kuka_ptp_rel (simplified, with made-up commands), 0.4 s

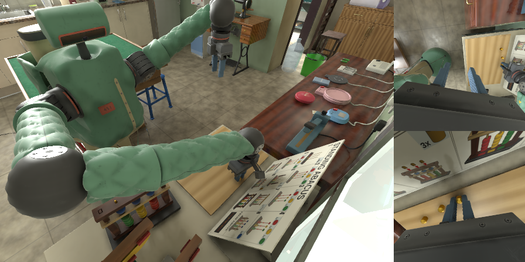R joints 111 16 -115 94 -71 70 88, 779 72 24, 0 0 -100, -32 -95 0, 14. L joints 142 61 -110 126 124 -97 122, 527 281 312, 0 0 -100, 86 -51 0, 44. Torso joints 449. Camera 876 -355 675, -41 58 -70, 81 58 0

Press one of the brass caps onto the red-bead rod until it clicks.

R: PTP_REL {A1 1.60, A2 0.55, A3 1.15, A4 0.16, A5 1.37, A6 1.76, A7 -0.41}
R: GRIP(0.0)
